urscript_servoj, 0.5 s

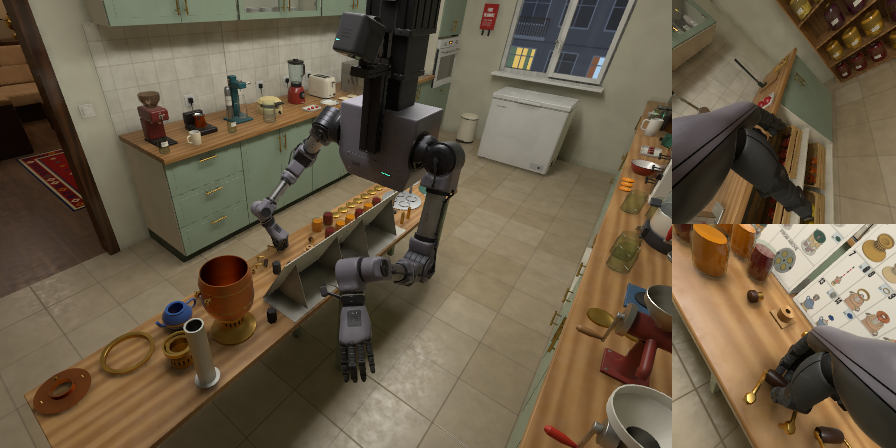R joints -34 43 85 72 -70 -132, 84 -486 30, 5 -13 -99, -42 90 -14, 15, tips 15 30 124, 22 61 126, 5 59 125, -12 41 57, -27 39 53. L joints 14 5 112 153 88 -158, 539 286 319, 4 25 -97, -83 -53 -17, 96, tips 15 12 123, 26 -105 124, 5 -106 125, -16 -106 122, -40 -102 103. Torso joints 610. Base. Camera 1031 596 1117, -66 -51 -55, -63 77 4
servoj([-0.5951, 0.7459, 1.4843, 1.2562, -1.2220, -2.3077]) # right
rq_move(216) # right
set_thumb([0.015, 0.030, 0.124]) # right
set_index([0.022, 0.061, 0.126]) # right
set_middle([0.005, 0.059, 0.125]) # right
set_ring([-0.012, 0.041, 0.057]) # right
set_little([-0.027, 0.039, 0.053]) # right
servoj([0.2390, 0.0916, 1.9506, 2.6749, 1.5436, -2.7598]) # left
rq_move(0) # left
set_thumb([0.015, 0.012, 0.123]) # left
set_index([0.026, -0.105, 0.124]) # left
set_middle([0.005, -0.106, 0.125]) # left
set_ring([-0.016, -0.106, 0.122]) # left
set_little([-0.040, -0.102, 0.103]) # left
set_torso([0.610])
set_base([0.000, 0.000, 0.0000])

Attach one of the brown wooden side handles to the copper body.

servoj([-0.6051, 0.9156, 1.6660, 1.4086, -1.1803, -1.9793]) # right
rq_move(254) # right
set_thumb([0.016, 0.046, 0.120]) # right
set_index([0.021, 0.053, 0.123]) # right
set_middle([0.005, 0.051, 0.122]) # right
set_ring([-0.012, 0.043, 0.056]) # right
set_little([-0.027, 0.040, 0.051]) # right
set_base([0.000, 0.000, 0.0001])
